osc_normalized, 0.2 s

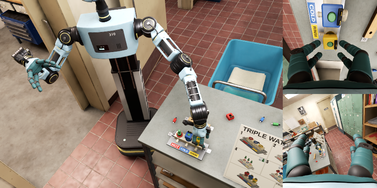R 474 -214 1408, 65 75 -7, 69 -63 -35, 112, tips 19 -66 131, 19 66 131, -19 66 131, -19 -66 131. L 581 468 967, 7 9 -99, -88 47 -2, 45, tips 19 31 131, 19 -31 131, -19 -29 131, -19 30 131. Base. Camera 1210 337 2080, -65 -13 -75, -3 99 -15

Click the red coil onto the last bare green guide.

[0.000, 0.000, 0.000, 0.000, 0.000, 0.000, -1.00, 0.000, 0.000, 0.000, 0.000, 0.000, 0.000, 0.000, 0.000, 0.000, 0.000, 0.000, 0.000, -0.046, 0.050, 0.117, 0.022, -0.002, 0.071, 0.11, 0.000, 0.008, 0.000, 0.000, -0.013, 0.000, 0.000, -0.009, -0.001, 0.000, 0.009, -0.001, 0.000, 0.000, 0.000]
